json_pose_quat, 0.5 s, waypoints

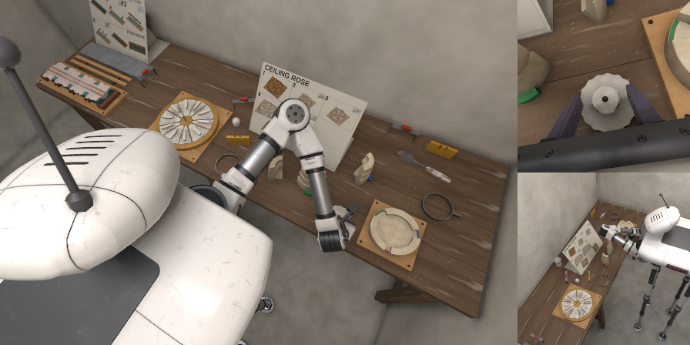R 527 -292 38, 64 0 -77, -1 -100 -1, 64. Base. Camera 167 -247 965, 36 29 -89, 50 -86 -7
{"arm": {"position": [0.527, -0.292, 0.038], "rotation": [0.003, -0.940, 0.005, -0.340], "gripper": 0.064}, "base": [0.000, 0.000, 0.000]}

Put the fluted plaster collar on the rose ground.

{"arm": {"position": [0.529, -0.294, 0.028], "rotation": [0.002, -0.940, 0.006, -0.340], "gripper": 0.024}}
